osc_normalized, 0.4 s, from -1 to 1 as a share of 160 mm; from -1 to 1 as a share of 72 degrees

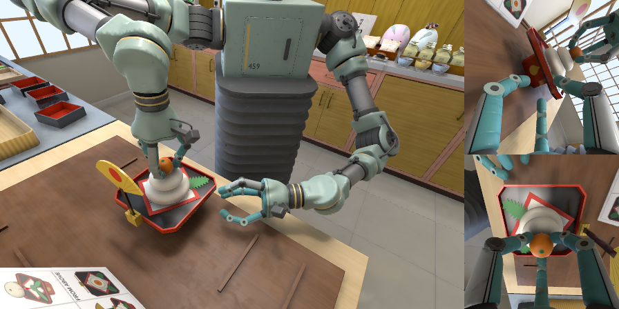R 424 -286 164, 0 0 -100, 40 -92 0, 34, tips 0 -24 146, 20 12 146, -23 14 146. L 452 -147 74, -9 -99 -13, -1 -13 99, 45, tips 0 31 147, 26 -15 147, -26 -15 146. Base. Camera 816 -183 515, -77 10 -63, 8 100 5

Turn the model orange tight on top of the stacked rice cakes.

[-0.001, 0.000, 0.007, 0.000, 0.000, 0.000, 0.35, 0.000, -0.080, 0.011, 0.078, 0.045, 0.012, -0.071, 0.040, 0.011, 0.000, 0.000, 0.000, 0.000, 0.000, 0.000, 0.37, 0.000, 0.000, 0.000, 0.000, 0.000, 0.000, 0.000, 0.000, 0.000, 0.000, 0.000, 0.000]
